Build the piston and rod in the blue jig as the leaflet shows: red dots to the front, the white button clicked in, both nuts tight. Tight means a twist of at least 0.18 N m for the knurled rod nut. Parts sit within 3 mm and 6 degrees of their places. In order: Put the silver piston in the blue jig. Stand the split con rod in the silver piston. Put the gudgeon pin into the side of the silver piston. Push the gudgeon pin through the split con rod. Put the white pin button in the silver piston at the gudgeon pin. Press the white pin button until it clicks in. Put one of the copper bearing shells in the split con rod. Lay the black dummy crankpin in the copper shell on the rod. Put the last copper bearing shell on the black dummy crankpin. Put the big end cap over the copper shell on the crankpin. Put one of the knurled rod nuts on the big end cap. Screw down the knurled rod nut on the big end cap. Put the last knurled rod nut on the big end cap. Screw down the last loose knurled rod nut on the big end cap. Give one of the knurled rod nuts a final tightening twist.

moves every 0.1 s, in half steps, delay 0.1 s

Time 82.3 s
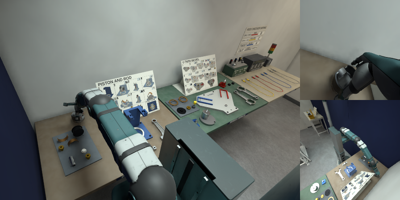C538 R400700459476597493475500597072t515488623i515606624m506544574e466607370

R500510500
R500502500
hold
hold
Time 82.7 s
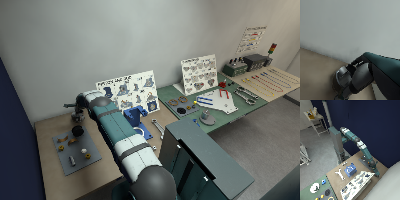C538 R401701459476597493475500597072t515488623i515606624m506544574e466608370

Rt500509501i500496501
hold
Rt500507501i500495501
Rt500506500i500493501
R500500500t500505500i500493500
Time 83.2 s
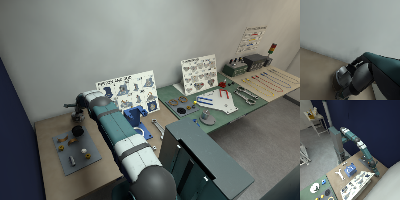C538 R401701459476597494475500597060t515497624i515600625m506544574e466608370

Rt500505500i500495500
Rt500499500i500496500
Rt500499500i500494500
Rt500502500i500499500
Rt500513501i500490501m500500499
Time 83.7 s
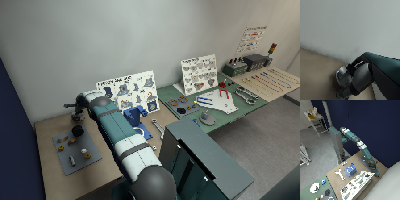C538 R401701459476597494475500597053t515500624i515592625m506544574e466608370

Rt501524500i501481500m500500497
Rt501530499i502472499
Rm500500497
Rt501529498i502472498m500500497
Ri501472498m500500497
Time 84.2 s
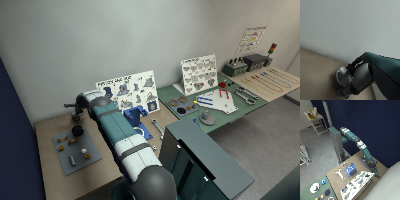C538 R401701459476597494475500597050t516502625i516590626m506544570e466608370

Rm500500497
R502500500499510508500
R504500500497520518500m500500497
R506502498496526524500
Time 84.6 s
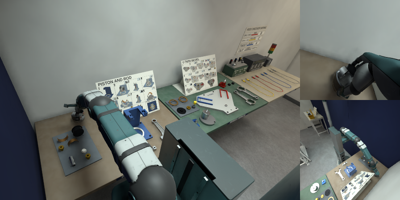C538 R401701459470595495482500598050t515503625i515590626m506544566e466606371

R506502498498528526500m500500497
R506502498498526528500
R506502498500526528500
R506502496500524530500m500501499
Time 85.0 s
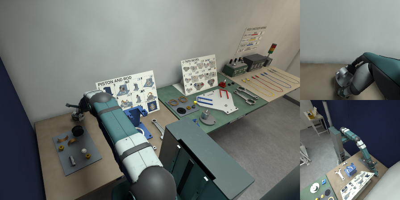C538 R401701459451587501502500600049t515503625i515590626m506544564e466603371

R506502496502524530500
R504502498504520530500
R504504498504516526500
R502506496503510516500
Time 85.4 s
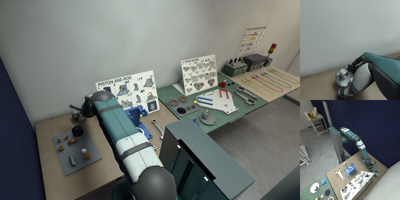C538 R402700459435575511516499599049t514503625i514590626m506545563e467602371

hold
hold
Rt502521499i502479499
Rt501507500i501493500
Rt500499500i500501500
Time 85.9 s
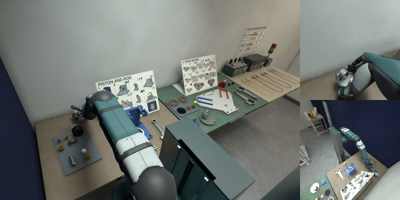C538 R402700459433573513518499598050t514503624i515591625m506545563e467602371

Rt500497500i500503500
R496508496t500495500i500504500
Rt501487499i501511499m500498504
Ri501513498m500497506
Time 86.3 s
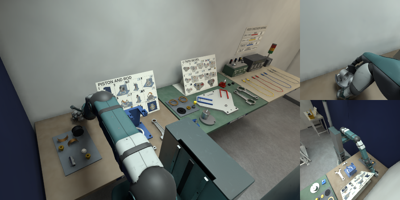C538 R402700459433573513518499598061t514495624i515598625m506544564e467602371

Ri501508499m500500510
Rm500501509
Rm500501508
Rm500502507
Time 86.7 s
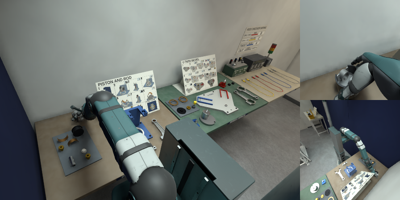C538 R402700459433573513518499598071t515488623i516606623m506542574e467602371

Rm500503506
Rm500503505
hold
hold
hold
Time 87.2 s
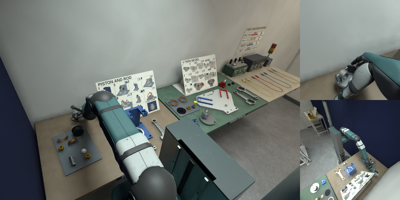C538 R402700459433573513518499598072t515488623i516606623m506544578e467602371

hold
Rm501501501
hold
Rm501501500
Rm500501500
Rm500501499
Rm500500499
Rm500500499
Rm500500499
Rm500499498
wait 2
Rm500498498
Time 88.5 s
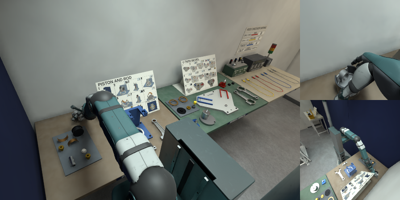C538 R402700459433573513518499598072t515488623i516606623m506544574e467602371

hold
hold
hold
hold
hold
Rm501499500
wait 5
Rm500501500
hold
hold
hold
Rm500499500
hold
hold
Rm500500501
hold
hold
hold
hold
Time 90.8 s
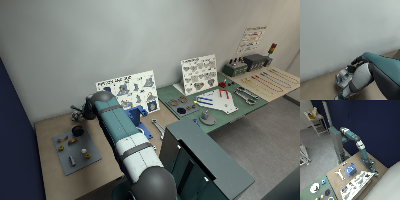C538 R402700459433573513518499598072t515488623i516606623m507544574e467602371

hold
hold
hold
Rm501501500
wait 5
R496486496
R498462496496500498500
R504446500497496490500m499500500
R512448501497490482500
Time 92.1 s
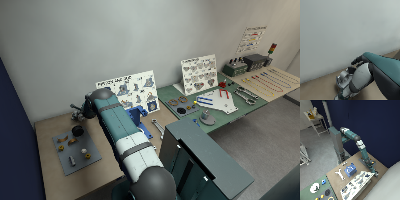C538 R402695459434574512517500598072t515488623i516606623m507544574e468595371

R514462503498486476500
R512478503496484472500
R508490503496482474500
R506500502498484478500
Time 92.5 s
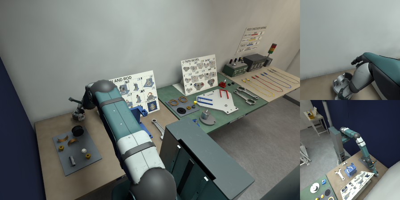C538 R405689459447585504507500600072t515488623i516606623m506544574e469589370

R504518502
R502534500498498496500
R500528498
hold
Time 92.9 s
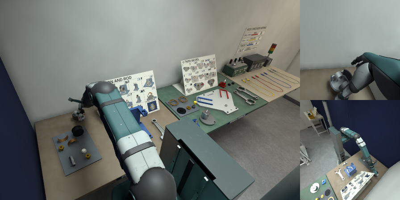C538 R406693459454589500502501600072t515488623i516606623m506544574e469593371

hold
R502500500
hold
hold
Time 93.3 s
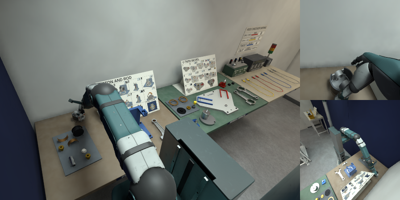C538 R406693460454589500502501600072t515488623i516606623m506544574e469593371

hold
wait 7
R492514501502498500500
R486526501
R484530501
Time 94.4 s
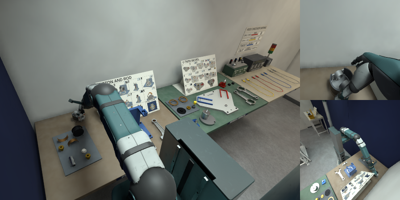C538 R405695460454589500501500600072t515488623i516606623m506544574e468597371

R486526501500500502500
R490520499
R492514499
R494510500
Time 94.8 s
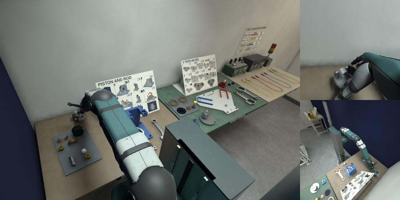C538 R403700460453588500501500600072t515488623i516606623m506544574e467602371

R498504500
hold
hold
hold
hold
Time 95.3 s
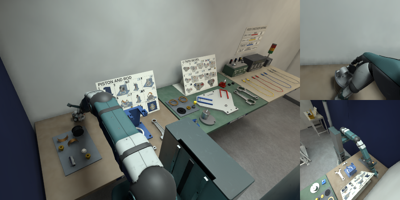C538 R402701460453588500501500600072t515488623i516606623m506544574e467603371

hold
Rt500504501i499488502
hold
Rt500505501i500490501
Rt500506500i500493500
Rt500506500i500494500
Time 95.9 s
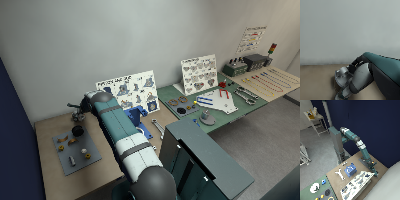C538 R402701460453588500501500600060t515493624i515593625m506544574e467603371

Rt500505500i500494500
Rt500505500i500499500
Rt500501500i500498500
Rt500509501i501489501m500499499
Rt500519501i501479500m500500497
